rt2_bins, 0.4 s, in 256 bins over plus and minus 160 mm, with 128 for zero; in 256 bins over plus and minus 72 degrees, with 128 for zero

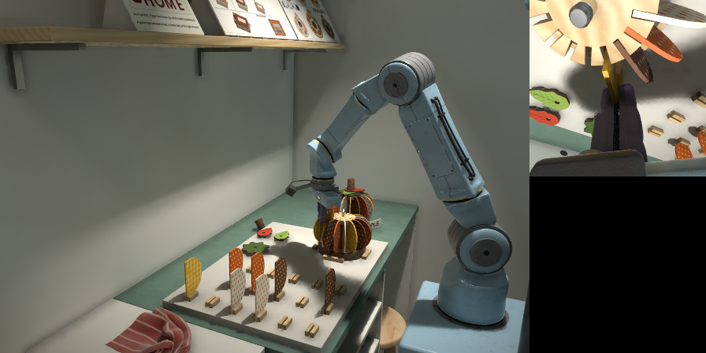R 468 -79 130, 0 0 -100, -71 70 0, 2. Base. Camera 47 1084 581, 45 -86 -26, -89 -46 0

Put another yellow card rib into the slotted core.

0 124 124 126 128 128 128 255 128 128 128
